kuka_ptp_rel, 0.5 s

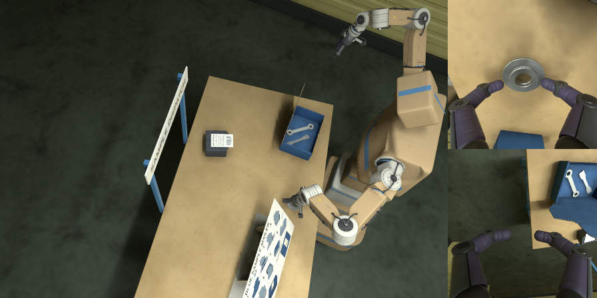R joints 156 37 -127 96 -78 40 52, 419 -316 1151, 26 9 -96, -2 100 8, 34, tips 0 -26 131, 0 25 131. L joints 105 75 -121 120 -61 -1 -24, 305 382 818, 7 -19 -98, 92 39 -1, 57, tips 0 37 136, 0 -37 136. Torso joints 459. Base. Camera 479 1085 2525, 14 -43 -89, -91 -41 6

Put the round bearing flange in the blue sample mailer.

R: GRIP(34.2)
L: PTP_REL {A1 -0.65, A2 -0.16, A3 -0.25, A4 -0.30, A5 0.73, A6 -0.39, A7 -0.29}
L: GRIP(46.7)
L: SET_thumb({thumb_x 0.0, thumb_y -6.8, thumb_z -4.8})
L: SET_index({index_x 0.0, index_y 9.7, index_z -6.2})
